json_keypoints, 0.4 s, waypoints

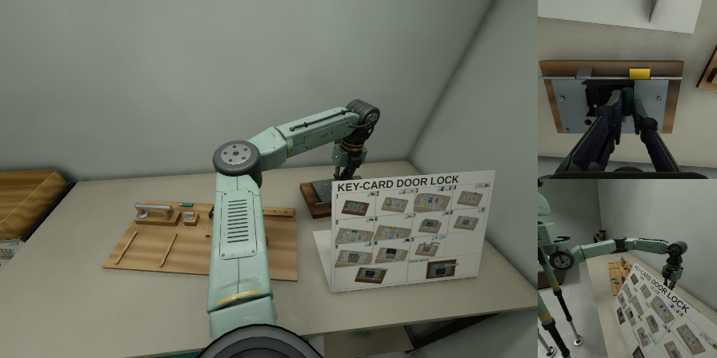R 740 -307 867, 0 0 -100, -9 100 0, 13. Base. Camera 240 -9 1355, 74 -8 -66, -10 -99 0
{"arm": {"points": [739.6, -306.9, 987.0, 741.2, -323.1, 866.9, 738.2, -290.2, 867.0]}, "base": [0.0, 0.0, 0.000]}

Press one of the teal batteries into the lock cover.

{"arm": {"points": [741.2, -306.9, 974.4, 740.9, -319.9, 854.3, 738.7, -293.2, 854.4]}, "base": [0.0, 0.2, 0.000]}
